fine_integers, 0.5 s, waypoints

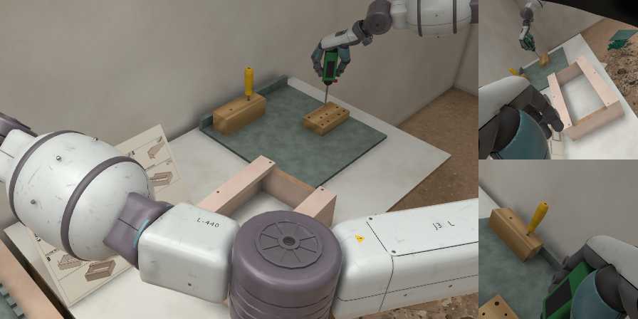R 737 -570 195, 7 0 -100, 99 8 6, 33, tips 6 32 151, 35 80 154, 11 89 155. L 748 475 406, 0 0 -100, 8 100 0, 51, tips 21 -22 153, 30 -93 155, 6 -93 155. Base. Camera 190 902 1078, 40 -66 -63, -85 -52 0
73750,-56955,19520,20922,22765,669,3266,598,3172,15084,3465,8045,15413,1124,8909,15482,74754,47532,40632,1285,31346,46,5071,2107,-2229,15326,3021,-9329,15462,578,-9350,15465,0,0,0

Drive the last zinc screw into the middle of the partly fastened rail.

73691,-57000,19128,20957,22804,617,1773,1619,7090,13756,3182,6312,14831,836,6640,14670,74899,47418,40669,1287,31353,68,5102,2119,-2227,15327,3041,-9327,15479,526,-9317,15461,4,-7,0
